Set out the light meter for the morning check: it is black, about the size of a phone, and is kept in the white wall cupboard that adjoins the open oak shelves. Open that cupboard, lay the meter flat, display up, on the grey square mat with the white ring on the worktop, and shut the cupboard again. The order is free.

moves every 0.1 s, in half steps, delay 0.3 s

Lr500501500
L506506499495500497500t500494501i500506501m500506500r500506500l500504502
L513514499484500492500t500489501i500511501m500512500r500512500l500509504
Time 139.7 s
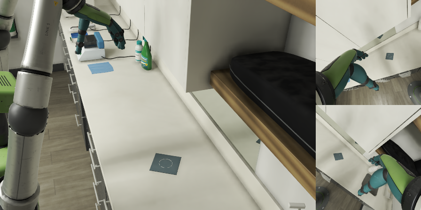C532 R459599490500600500589500546096t515488623i521606624m504606625r487607622l472604602e423621434 L420598560501600500411501454096t515512623i521394624m504394625r487393622l472396602e355621562

L526530501468502486500t500488501i500512501m500512500r500512500
L540544501454502479500t500487500i500512500m500512500r500512500
L549554499445502475500t500488500i500511500m500512500r500512500l501505503e488558622
L550556497439504473500t500488500i500511500m500512500r500512500l501510503e500578633
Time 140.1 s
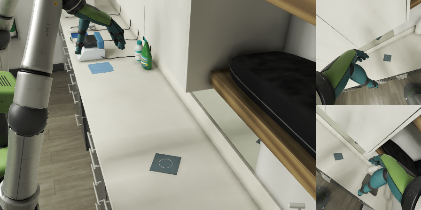C532 R459599490500600500589500546096t515488623i521606624m504606625r487607622l472604602e423621434 L423600559505600492411501454086t515504624i521404626m504403625r487402622l472402605e354622565

L550556497439504473500t500488500i500511500m500512500r500512500l501515503e493584618
L549558495440502471500t500489500i500511500m500511500r500510500l500515501
L551562493440502471500t500491499i500504499m500502499r500505500l500507500
L551562496439502473500t500501500i500502500m500502500l500499500
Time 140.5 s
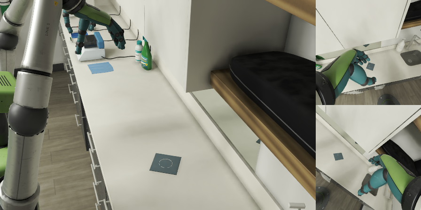C532 R459599490500600500589500546096t515488623i521606624m504606625r487607622l472604602e423621434 L434611557522586453410499457057t515489624i521418626m504417625r488417622l473412609e351633588

L554564495439502473500t500499500i500502500m500502500r500502500l500502500e481588567
L553562492440502471500t501489498i500508499m500505499e484582552
L554564491439502473500t500498500i500502500m500502500l500501500e491578545
L557562495439502476500t500492499i500504500m500503500l500501500e504568534
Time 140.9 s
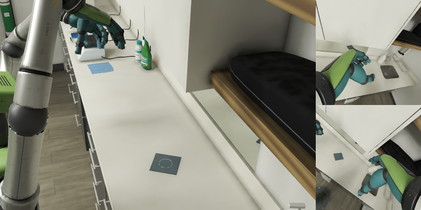C532 R459599490500600500589500546096t515488623i521606624m504606625r487607622l472604602e423621434 L446622555535551422409499458042t515481624i521425625m504424625r488424622l473420609e347652608

L560562492439502476500t499505501i500497501m500499501e517556526
L563562492438502478500e532542517
L566562491437500479500i500497500e551532510
L570564492437500479500e575536507
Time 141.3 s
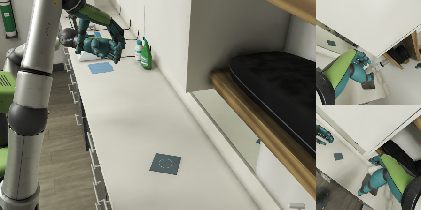C532 R459599490500600500589500546096t515488623i521606624m504606625r487607622l472604602e423621434 L458633553539505408408499461031t515474624i521430625m504428625r488426622l473423609e346668618

L570564492437500479500e595546502
L568560488439502480500
L571560488439500480500
L571558488437500479500
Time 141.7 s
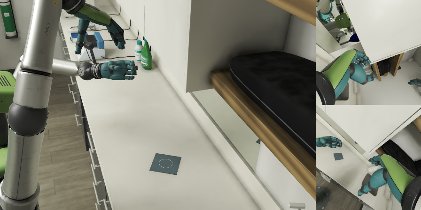C532 R459599490500600500589500546096t515488623i521606624m504606625r487607622l472604602e423621434 L472645551535457417407497463038t515479624i521427625m504426625r488426622l473424609e357677620

L572552490437500479500e626580452
L576544491437500479500e626578435
L583524495441502477500e618570421
L586502505442500475500e610558408
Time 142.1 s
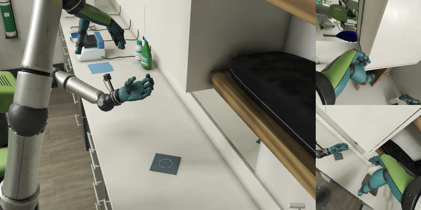C532 R459599490500600500589500546096t515488623i521606624m504606625r487607622l472604602e423621434 L487656550524420445406495466038t515479624i521427625m504426625r488426622l473424609e382692617

L578484509450500478500e593536408
L565472510462500482500e568514420
L545464511476500489500e545498444
L526464508488500497500e522486471
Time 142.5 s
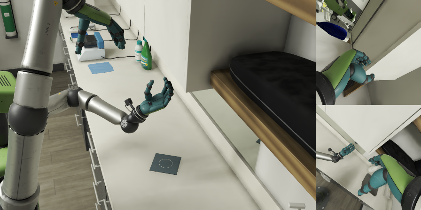C532 R459599490500600500589500546096t515488623i521606624m504606625r487607622l472604602e423621434 L504658552507401485405498469038t515479624i521427625m504426625r488426622l473424609e408707601

L512468503
L506476502
L504488501
hold
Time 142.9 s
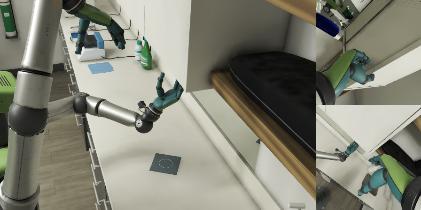C532 R459599490500600500589500546096t515488623i521606624m504606625r487607622l472604602e423621434 L512652555500400500405500469038t515479624i521427625m504426625r488426622l473424609e419707588

hold
hold
L497498501
L497492501
L497488498
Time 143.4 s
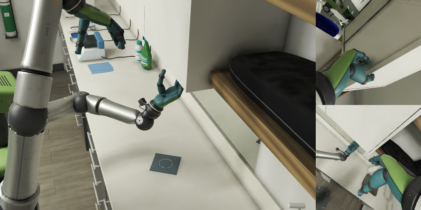C532 R459599490500600500589500546096t515488623i521606624m504606625r487607622l472604602e423621434 L513649555500400500405500469038t515479624i521427625m504426625r488426622l473424609e419706587

L497488498
L497490498
L497488501
L500488500
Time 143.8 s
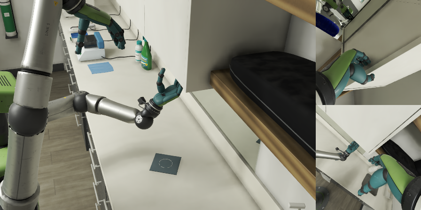C532 R459599490500600500589500546096t515488623i521606624m504606625r487607622l472604602e423621434 L512648555500400500405500469038t515479624i521427625m504426625r488426622l473424609e419705588

L500488500
L498500499
hold
L500500500
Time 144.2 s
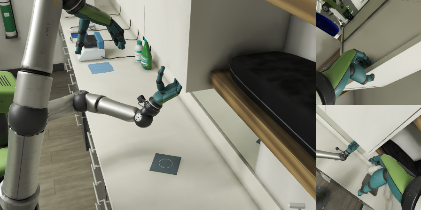C532 R459599490500600500589500546096t515488623i521606624m504606625r487607622l472604602e423621434 L512646555501400500405499469037t515479624i521428625m504427625r488426622l473424609e419704588

hold
hold
hold
L494500498501502498500
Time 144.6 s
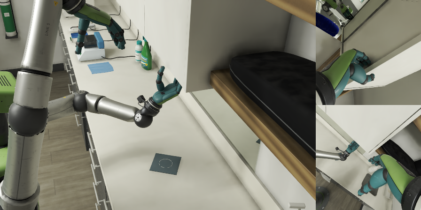C532 R459599490500600500589500546096t515488623i521606624m504606625r487607622l472604602e423621434 L512646555500400500405500469038t515479624i521427625m504427625r488426622l473424609e419705588

L484500494501504498500
L470500492500508500500
L455498489500514500500e475500534
L438494488501520498500e465496544
L425488486501526498500m500502499e457496550
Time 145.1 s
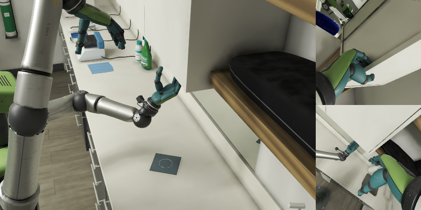C532 R459599490500600500589500546096t515488623i521606624m504606625r487607622l472604602e423621434 L509646554500400500404500471038t515479624i521427625m504426625r488426622l473424609e418705589

L417482490500530500500m500503499e449496555
L414482495500532500500m500502500e440496556
L410488502501534498500m500500501e432498558
L409494506504536498500e425500558
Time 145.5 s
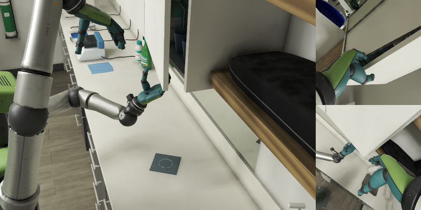C532 R459599490500600500589500546096t515488623i521606624m504606625r487607622l472604602e423621434 L496644551500400500401500487039t515479624i521426625m504426625r487426622l473424609e411705598

L409498513507536497500e416502557
L413498518507534497500m500500499e412504552
L413500526507534497500e404506549
L412498530507536497500e400508541
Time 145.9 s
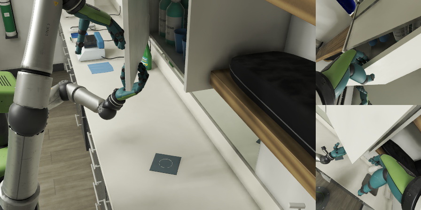C532 R459599490500600500589500546096t515488623i521606624m504606625r487607622l472604602e423621434 L476642551500400498401500513038t515479624i521426625m504426626r488426622l473424609e397704610

L423500532505534496500m500501500e406508533
L432500534505530496500e411506525
L447500529505524496500e428502517
L458500523505520496500e447508510
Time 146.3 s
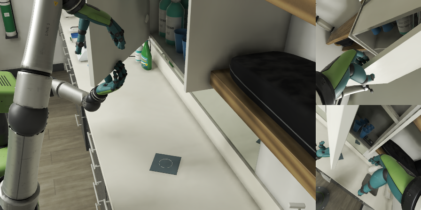C532 R459599490500600500589500546096t515488623i521606624m504606625r487607622l472604602e423621434 L457642557497400494408500539039t515479624i521426625m504426625r488426622l473424609e376705621

L474498507502514497500e484552499
L485498504e509604490
L491500513498498499500e510596485
Le504548491
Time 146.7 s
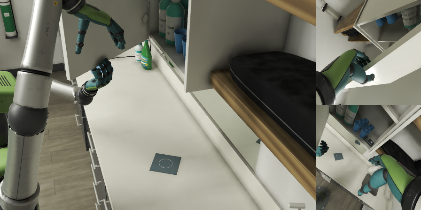C532 R459599490500600500589500546096t515488623i521606624m504606625r487607622l472604602e423621434 L446642562494401491416500554038t515479624i521427625m504427625r488426622l473424609e360707625

L498500503
hold
hold
hold
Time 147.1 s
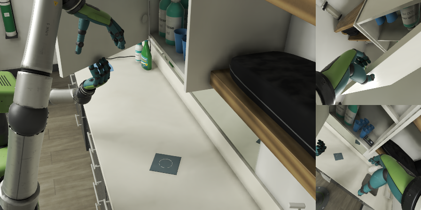C532 R459599490500600500589500546096t515488623i521606624m504606625r487607622l472604602e423621434 L444642563494401492416501554039t515480624i521427625m504427625r488426622l473424609e361723623

R513506513502502497500
R529514529503504492500
R551526549505506489500
R569534566507508486500
R578538574508510484500e526508515
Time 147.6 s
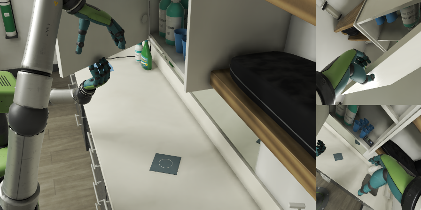C532 R460599491501600501589499546096t515488623i521606624m504606625r487607622l472604602e423621434 L444642563494401492416501554039t515480624i521427625m504427625r488426622l473424609e361723622

R580540578510510482500e523508520
R577540576510510482500e537514525
R577540576508510481500e554524534
R579538572507508483500
